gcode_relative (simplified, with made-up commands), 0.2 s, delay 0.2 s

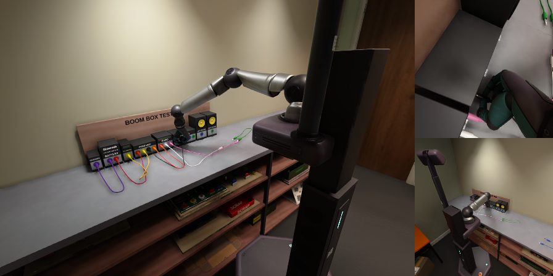R 695 212 32, 30 43 -85, -5 -88 -47, 0, tips 18 36 106, 19 56 108, 7 45 62, -10 44 55, -22 42 50. Base. Camera -310 692 515, 75 -54 -38, -59 -81 -3

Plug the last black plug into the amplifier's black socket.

G91 G1 X4.8 Y-0.6 Z0.8 A-0.2 B0.3 C-0.8 S0.0
M100 (thumb) 1.2 5.2 -5.1
M100 (index) 2.0 -4.9 -5.0
